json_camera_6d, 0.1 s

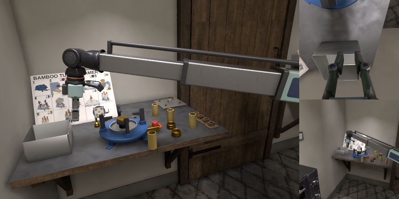R -296 65 759, -11 96 26, 32 28 -90, 25. Base. Camera 430, -5 -95 -31
{"arm": {"position": [-0.296, 0.065, 0.759], "rotation": [0.941, 0.010, 0.338, 0.322, 0.284, -0.903], "gripper": 0.025}, "base": [0.000, 0.000, 0.000]}

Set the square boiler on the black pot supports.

{"arm": {"position": [-0.346, 0.084, 0.724], "rotation": [0.922, 0.124, 0.366, 0.321, 0.281, -0.905], "gripper": 0.025}, "base": [0.000, 0.000, 0.000]}
